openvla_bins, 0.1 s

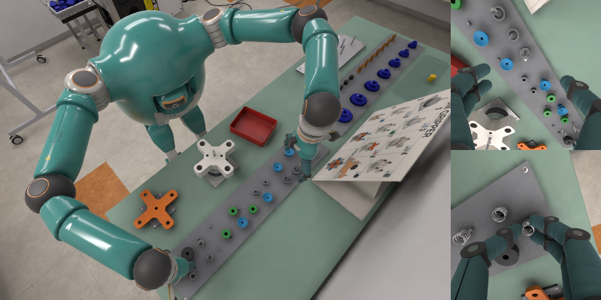R -129 348 648, 5 49 87, -95 29 -11, 8, tips 0 -13 146, 12 12 147, -12 13 147. L 205 35 662, 5 49 87, 12 86 -50, 89, tips 0 54 145, 12 -52 147, -12 -53 146. Base. Camera 756, -5 -50 -87

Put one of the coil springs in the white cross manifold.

128 128 128 128 128 128 0 128 130 127 128 126 127 128 126 127 128 128 128 128 128 128 180 128 128 128 128 128 128 128 128 128 128 128 128
